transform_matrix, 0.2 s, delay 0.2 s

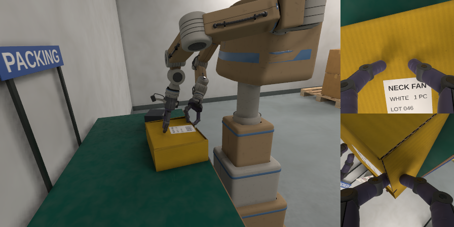R 265 -66 88, 45 74 -50, -72 -3 -69, 9, tips 0 -16 145, 0 10 145. L 406 22 116, 29 0 -96, -7 -100 -3, 30, tips 0 23 146, 0 -23 147. Base. Camera 466 801 475, -11 -93 -35, -99 14 -8
right matrix: 0.530 -0.720 0.447 0.265 -0.667 -0.029 0.745 -0.066 -0.524 -0.693 -0.495 0.088; gripper: 0.009; thumb: 0.000 -0.016 0.145; index: 0.000 0.010 0.145
left matrix: 0.955 -0.071 0.286 0.406 -0.076 -0.997 0.005 0.022 0.285 -0.026 -0.958 0.116; gripper: 0.030; thumb: 0.000 0.023 0.146; index: 0.000 -0.023 0.147
base: 0.000 0.000 0.000

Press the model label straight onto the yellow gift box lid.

right matrix: 0.518 -0.731 0.444 0.269 -0.679 -0.036 0.733 -0.068 -0.520 -0.681 -0.515 0.079; gripper: 0.000; thumb: 0.000 -0.010 0.144; index: 0.000 0.007 0.144
left matrix: 0.947 -0.150 0.284 0.368 -0.149 -0.988 -0.025 0.011 0.284 -0.019 -0.959 0.119; gripper: 0.012; thumb: 0.000 0.014 0.145; index: 0.000 -0.013 0.146
